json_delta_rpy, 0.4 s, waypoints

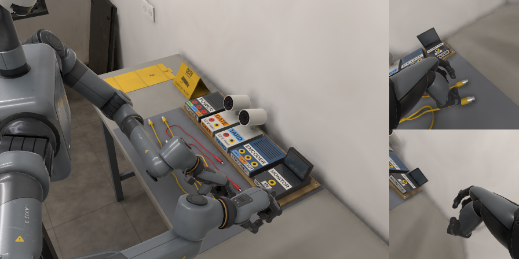R 559 -339 210, 56 -14 -82, 80 36 49, 12, tips 17 27 108, 26 66 109, 6 44 75, -13 40 67. L 503 -151 43, -2 -30 -95, -100 -9 4, 12, tips 17 -27 107, 26 -66 109, 6 -44 75, -13 -40 66. Base. Camera 251 -788 927, 21 73 -65, 97 -26 1

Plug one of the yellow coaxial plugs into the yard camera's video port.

{"right": {"position": {"x": 0.0, "y": -0.1, "z": -0.1}, "grip": 0.13, "thumb": {"thumb_x": 0.1, "thumb_y": -0.1, "thumb_z": 0.0}, "index": {"index_x": -0.1, "index_y": 0.1, "index_z": 0.1}, "middle": {"middle_x": 0.0, "middle_y": 0.0, "middle_z": 0.6}, "ring": {"ring_x": 0.0, "ring_y": 0.0, "ring_z": 0.9}}, "left": {"position": {"x": 18.5, "y": -5.6, "z": -37.1}, "rotation": {"roll": -0.1, "pitch": -0.1, "yaw": -0.1}, "grip": 0.13, "thumb": {"thumb_x": 0.1, "thumb_y": 0.1, "thumb_z": 0.0}, "index": {"index_x": -0.1, "index_y": -0.1, "index_z": 0.1}, "middle": {"middle_x": 0.0, "middle_y": 0.0, "middle_z": 0.4}, "ring": {"ring_x": 0.0, "ring_y": 0.0, "ring_z": -0.1}}}
